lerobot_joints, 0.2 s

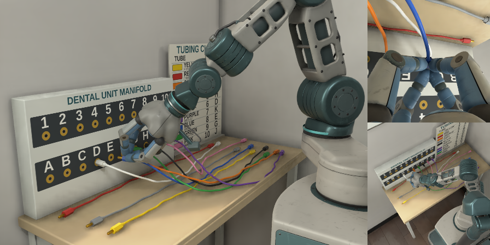R joints 56 -106 12 128 21 -1 -22, 535 140 942, 66 24 -71, 23 84 50, 7, tips 0 -16 155, 13 0 155, 0 10 153, -8 0 152. Torso joints 561. Camera -70 745 1212, 58 -79 -23, -81 -59 -1
{"j1.pos": 55.7, "j2.pos": -106.5, "j3.pos": 12.2, "j4.pos": 128.2, "j5.pos": 21.1, "j6.pos": -0.9, "j7.pos": -21.7, "grip.pos": 4, "thumb_x.pos": 0.0, "thumb_y.pos": -16.2, "thumb_z.pos": 155.3, "index_x.pos": 13.2, "index_y.pos": 0.0, "index_z.pos": 155.0, "middle_x.pos": 0.0, "middle_y.pos": 9.6, "middle_z.pos": 152.5, "ring_x.pos": -7.7, "ring_y.pos": 0.0, "ring_z.pos": 152.2, "t1.pos": 561.0}

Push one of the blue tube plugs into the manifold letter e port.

{"j1.pos": 55.4, "j2.pos": -109.8, "j3.pos": 20.4, "j4.pos": 119.7, "j5.pos": 32.6, "j6.pos": 5.5, "j7.pos": -9.7, "grip.pos": 0, "thumb_x.pos": 0.0, "thumb_y.pos": 3.6, "thumb_z.pos": 143.4, "index_x.pos": -16.2, "index_y.pos": 0.0, "index_z.pos": 134.3, "middle_x.pos": 0.0, "middle_y.pos": -14.2, "middle_z.pos": 135.6, "ring_x.pos": 14.9, "ring_y.pos": 0.0, "ring_z.pos": 135.4, "t1.pos": 562.6}
